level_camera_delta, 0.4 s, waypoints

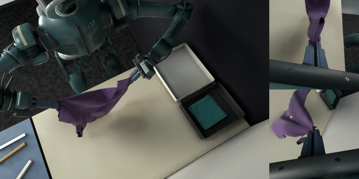R -290 625 216, 69 71 12, 72 -68 -13, 3. L -40 801 393, -65 65 -40, -42 13 90, 3. Base. Camera 1807, -2 92 40, 100 2 0

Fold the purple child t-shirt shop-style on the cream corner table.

R497562493527513496497 L530437500497491479498 B500500500
